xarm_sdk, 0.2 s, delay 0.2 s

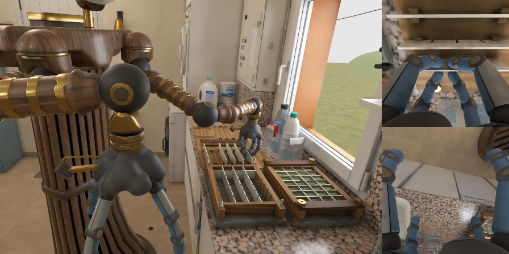R 615 -469 323, 0 0 -100, 0 100 0, 195, tips 0 -110 179, 109 0 179, 0 109 179, -109 0 179. L 622 540 61, 0 0 -100, -97 24 0, 22, tips 0 21 179, 21 0 179, 0 -20 179, -21 0 179. Base. Camera 895 -788 697, -41 84 -35, 89 45 4
right.set_servo_cartesian([615.4, -469.3, 322.9, 179.9, -0.1, 180.0])
right.set_gripper_position(850)
right.move_thumb(0.0, -109.6, 178.9)
right.move_index(109.4, 0.0, 179.0)
right.move_middle(0.0, 109.4, 179.0)
right.move_ring(-109.4, 0.0, 179.0)
left.set_servo_cartesian([621.7, 539.8, 61.0, -179.9, -0.1, -103.6])
left.set_gripper_position(94)
left.move_thumb(0.0, 20.9, 178.9)
left.move_index(20.9, 0.0, 178.8)
left.move_middle(-0.5, -20.3, 179.0)
left.move_ring(-21.1, -0.3, 178.8)
base.move(0.0, 0.0, 0.0)

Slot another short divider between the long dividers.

right.set_servo_cartesian([615.5, -469.1, 322.9, 180.0, 0.0, 180.0])
left.set_servo_cartesian([621.6, 539.8, 61.2, -179.9, 0.0, -103.6])
left.set_gripper_position(44)
left.move_thumb(0.0, 15.0, 179.0)
left.move_index(15.9, 0.0, 178.8)
left.move_middle(-0.5, -13.8, 179.1)
left.move_ring(-16.1, -0.3, 178.8)
base.move(0.0, 0.1, 0.0)
